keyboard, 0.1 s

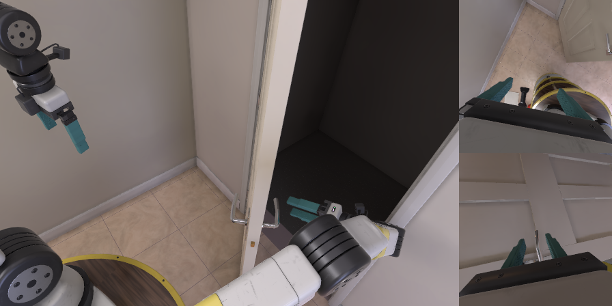R 220 744 529, -77 30 56, 34 94 -4, 50. L -372 464 522, -3 99 11, 82 8 -57, 110. Camera 1664, 2 70 71, 100 -3 0

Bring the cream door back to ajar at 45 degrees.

R> a9 f4 w4
